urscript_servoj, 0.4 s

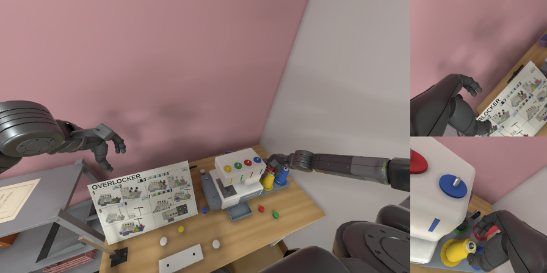R joints 67 89 -103 102 -142 29 -116, 374 -524 168, -1 -2 -100, 96 -27 0, 40, tips 15 17 125, 24 72 126, 7 72 126, -10 43 55, -22 42 51. L joints 85 48 -67 122 67 -87 54, 436 142 449, 0 1 -100, -96 27 0, 60, tips 15 -10 124, 24 -84 126, 6 -84 125, -10 -40 66, -21 -39 59. Torso joints 397. Base. Camera 71 -30 778, 72 -26 -64, -33 -94 0
servoj([1.1626, 1.5578, -1.8042, 1.7739, -2.4704, 0.4982, -2.0244]) # right
rq_move(148) # right
set_thumb([0.015, 0.017, 0.125]) # right
set_index([0.024, 0.072, 0.126]) # right
set_middle([0.007, 0.072, 0.126]) # right
set_ring([-0.010, 0.043, 0.055]) # right
set_little([-0.022, 0.042, 0.051]) # right
servoj([1.4916, 0.8461, -1.1700, 2.1284, 1.1699, -1.5222, 0.9421]) # left
rq_move(97) # left
set_thumb([0.015, -0.010, 0.124]) # left
set_index([0.024, -0.084, 0.126]) # left
set_middle([0.006, -0.084, 0.125]) # left
set_ring([-0.010, -0.040, 0.066]) # left
set_little([-0.021, -0.039, 0.059]) # left
set_torso([0.397])
set_base([0.000, 0.000, 0.0000])

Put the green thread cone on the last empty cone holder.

servoj([1.2630, 1.6227, -1.6386, 1.9713, -2.2892, 0.7842, -2.1474]) # right
rq_move(114) # right
set_thumb([0.015, 0.013, 0.125]) # right
set_index([0.023, 0.080, 0.126]) # right
set_middle([0.007, 0.080, 0.126]) # right
set_ring([-0.010, 0.040, 0.065]) # right
set_little([-0.021, 0.039, 0.058]) # right
servoj([1.3106, 1.1611, -1.1328, 2.3177, 1.2764, -1.2415, 0.5932]) # left
rq_move(96) # left
set_index([0.024, -0.085, 0.126]) # left
set_base([0.000, 0.000, 0.0004])
